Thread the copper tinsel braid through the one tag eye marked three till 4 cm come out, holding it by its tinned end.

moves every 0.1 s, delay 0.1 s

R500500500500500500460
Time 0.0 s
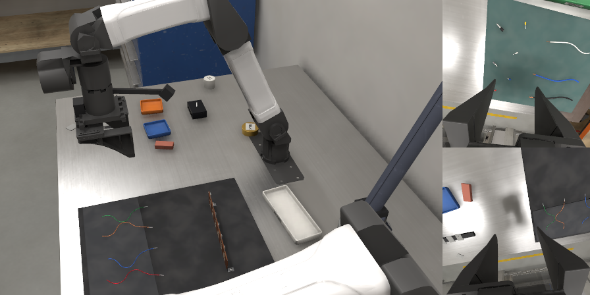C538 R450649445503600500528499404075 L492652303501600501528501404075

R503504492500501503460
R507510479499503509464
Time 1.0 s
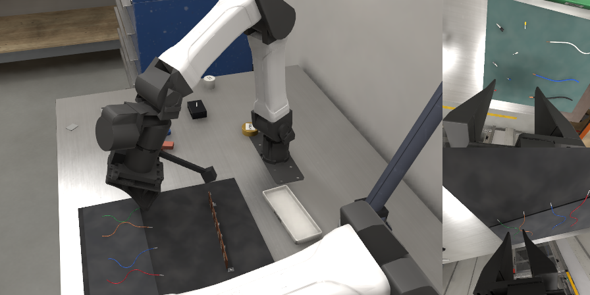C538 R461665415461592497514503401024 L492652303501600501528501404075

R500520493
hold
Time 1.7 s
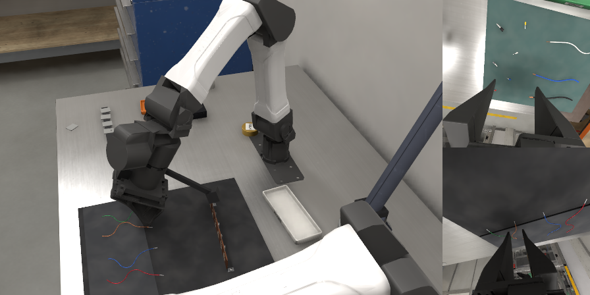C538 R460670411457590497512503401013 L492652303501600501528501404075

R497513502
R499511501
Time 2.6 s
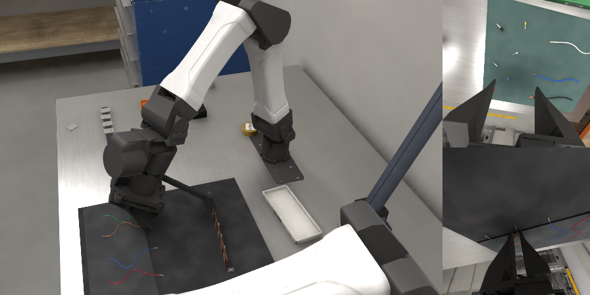C538 R459674412458591497512503401013 L492652303501600501528501404075

R500503501500500499497
hold
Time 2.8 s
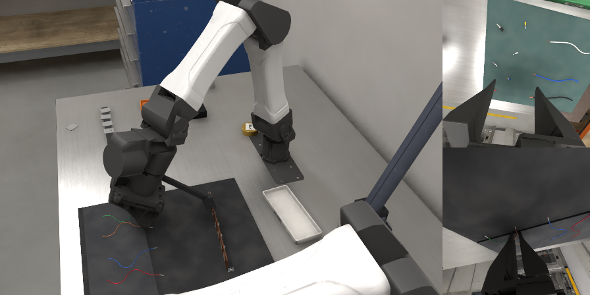C538 R459674411458591497512503401010 L492652303501600501528501404075

R500503501501500499497
R500503501
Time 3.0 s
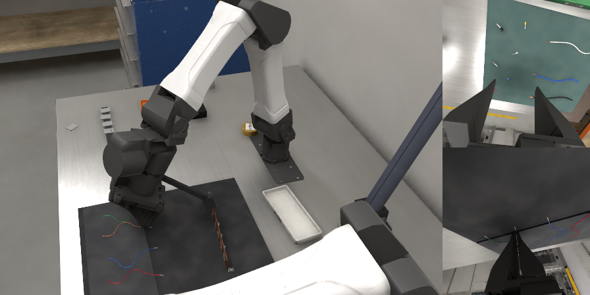C538 R459674411458591497512502401003 L492652303501600501528501404075

hold
hold
R503490498500500500500
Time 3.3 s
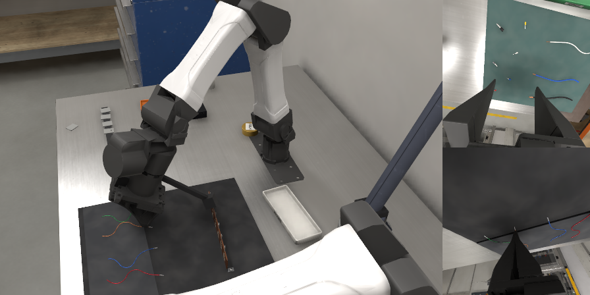C538 R459674411458591497512502401000 L492652303501600501528501404075

R508479497499499499500
R517474500500498494500
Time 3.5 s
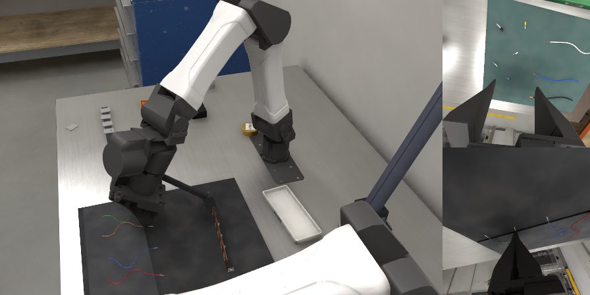C538 R460673411459591497513503401000 L492652303501600501528501404075

R526476502500496489500
R531482502501495486500
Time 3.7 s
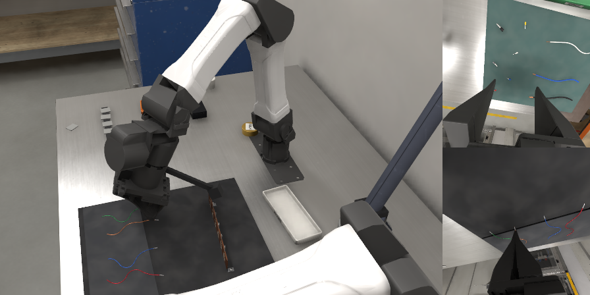C538 R464669412464593498514503401000 L492652303501600501528501404075

R534487503501495485500
R533490500501496486500
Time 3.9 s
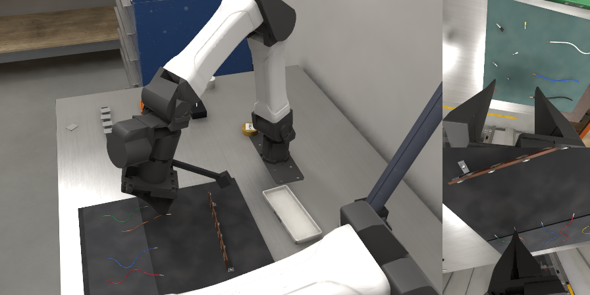C538 R471666413474597498518503402000 L492652303501600501528501404075

R532492497500497487500
R528496492500498491500
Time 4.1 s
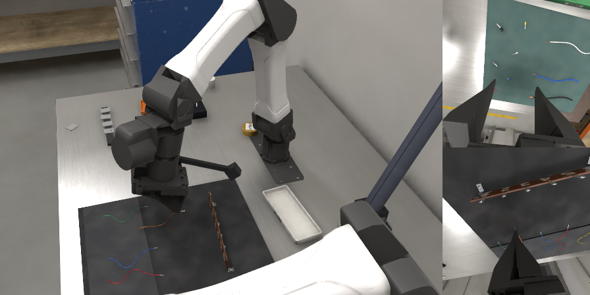C538 R477665413484599499521502402000 L492652303501600501528501404075

R523501488501499495500
R517502487
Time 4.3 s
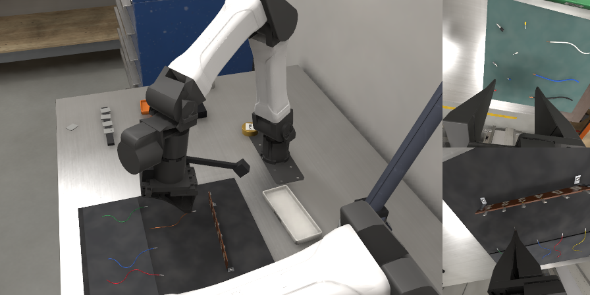C538 R483665412490599499522501402000 L492652303501600501528501404075

R513501488501500499500
R507501492
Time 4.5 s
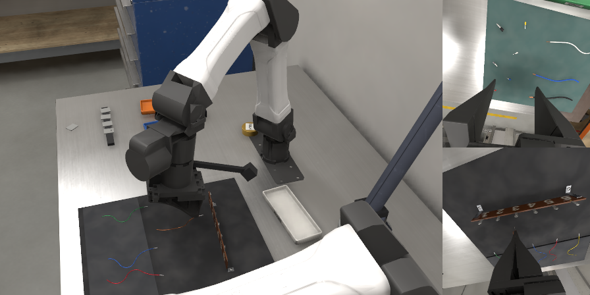C538 R486665409490600499522501402000 L492652303501600501528501404075

R503501496
R501501499501500500500
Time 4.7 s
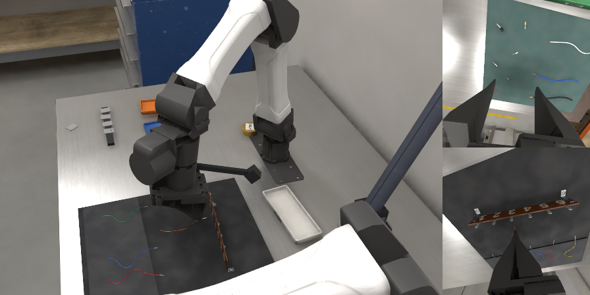C538 R487665408491600499522501402000 L492652303501600501528501404075

hold
R501500499
R503498499501499500500
R506495500500498500500
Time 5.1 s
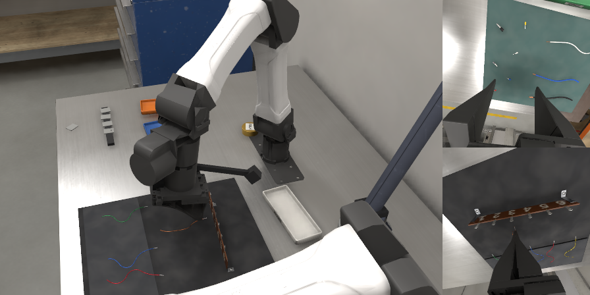C538 R487665408490600500522502403000 L492652303501600501528501404075

R507494500500498500500
R506494500500498500500
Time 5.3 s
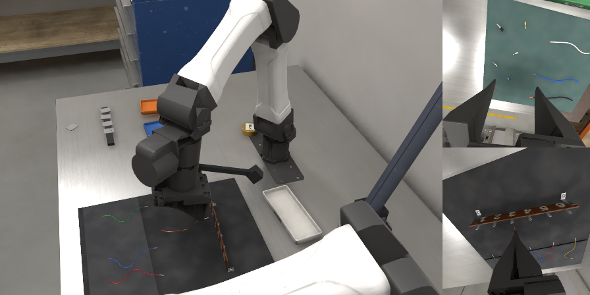C538 R488665408491600500523502403000 L492652303501600501528501404075

R506495501
R505494501500499500500
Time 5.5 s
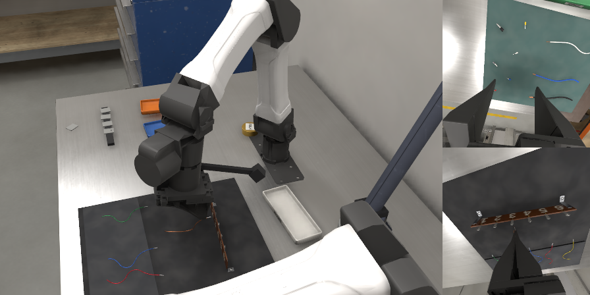C538 R489665408491600500524502403000 L492652303501600501528501404075

hold
hold
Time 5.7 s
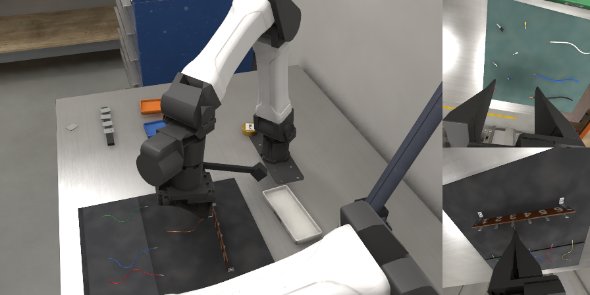C538 R490664408491600501525503403000 L492652303501600501528501404075

hold
hold
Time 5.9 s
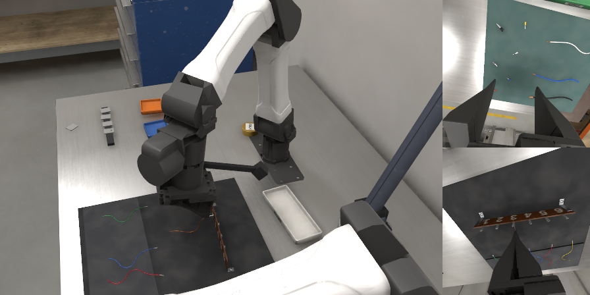C538 R490664409492600501525503403000 L492652303501600501528501404075

hold
R500498500499501499500
R500498501498502497500
R500498501498503496500
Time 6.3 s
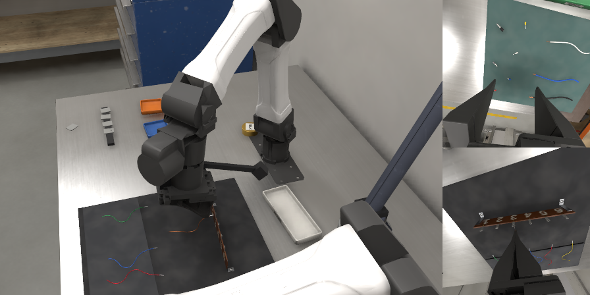C538 R490664409492600501525503403000 L492652303501600501528501404075

R500498501498502497500
R500498500
